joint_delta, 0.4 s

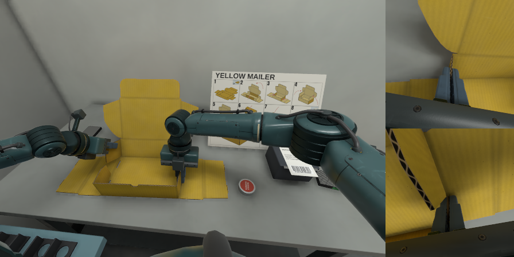R joints 85 -3 -101 72 98 -81 72, 413 87 17, -17 0 -99, 3 -100 0, 3. L joints 38 84 -54 119 55 -38 41, 482 347 72, 68 -18 -71, -15 -98 10, 3. Torso joints 340. Base. Head 7 39. Camera 114 10 479, 77 10 -63, 12 -99 0

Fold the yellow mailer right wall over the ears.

R495486502456501492461502 L395542480529085647820501 B500500500
